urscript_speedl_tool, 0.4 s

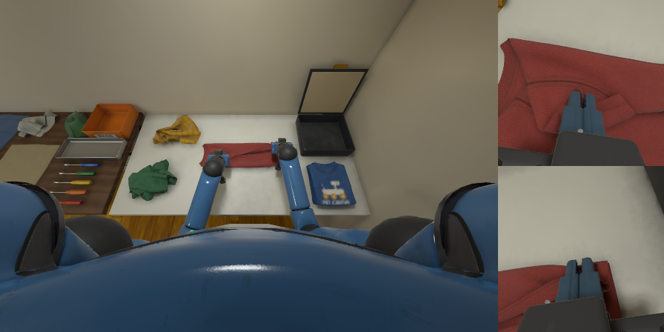R 154 729 500, 0 71 70, 100 0 -1, 5. L -134 723 432, 0 71 70, 100 0 0, 4. Base. Head 0 63. Camera 763, 0 89 46, 100 0 0

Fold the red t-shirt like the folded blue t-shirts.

speedl(in_tool([-0.001, 0.001, 0.002, 0.00, 0.01, 0.00]), a=5) # right
rq_move(238) # right
speedl(in_tool([0.000, 0.000, 0.003, 0.00, 0.01, 0.00]), a=5) # left
rq_move(238) # left
set_base([0.000, 0.000, 0.000])
set_head([0.00, 0.00])
